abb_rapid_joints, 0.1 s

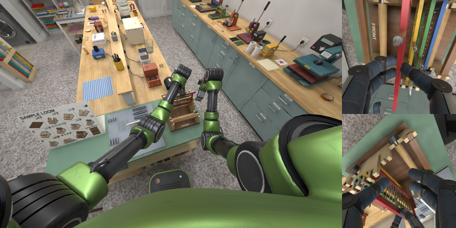R joints 12 22 106 3 -94 -165, 593 -295 264, -7 22 -97, -92 36 15, 30, tips 0 -24 146, 12 23 147, -12 23 147. L joints -37 48 59 -19 -80 -134, 640 -182 255, -12 -12 -99, 98 13 -14, 1, tips 0 10 144, 12 -9 146, -12 -9 146. Torso joints 768. Base. Camera 103 -14 899, 51 -9 -85, -17 -99 0
T_ROB_R: MoveAbsJ [11.8,21.7,105.7,2.6,-94.4,-164.8], vmax, fine, tool0;
T_ROB_R: g_MoveTo 29.8;
T_ROB_R: Set_thumb [0.0,-23.9,145.8];
T_ROB_R: Set_index [11.5,23.0,146.7];
T_ROB_R: Set_middle [-11.5,23.1,146.7];
T_ROB_L: MoveAbsJ [-36.8,47.6,59.0,-18.9,-79.6,-134.3], vmax, fine, tool0;
T_ROB_L: g_MoveTo 1.3;
T_ROB_L: Set_thumb [0.0,9.5,143.9];
T_ROB_L: Set_index [11.5,-8.8,145.6];
T_ROB_L: Set_middle [-11.5,-8.9,146.1];
Set_torso [768.4];
Set_base [0.0,0.0,0.0];

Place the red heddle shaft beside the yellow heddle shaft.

T_ROB_R: g_MoveTo 29.5;
T_ROB_R: Set_thumb [0.0,-23.8,146.0];
T_ROB_R: Set_index [11.5,23.1,146.6];
T_ROB_R: Set_middle [-11.5,23.2,146.6];
T_ROB_L: MoveAbsJ [-36.8,47.1,54.1,-19.7,-74.5,-132.6], vmax, fine, tool0;
T_ROB_L: g_MoveTo 0.0;
T_ROB_L: Set_thumb [0.0,-17.6,126.9];
T_ROB_L: Set_index [11.5,14.5,132.3];
T_ROB_L: Set_middle [-11.5,15.2,132.5];
Set_base [0.1,-0.1,0.0];
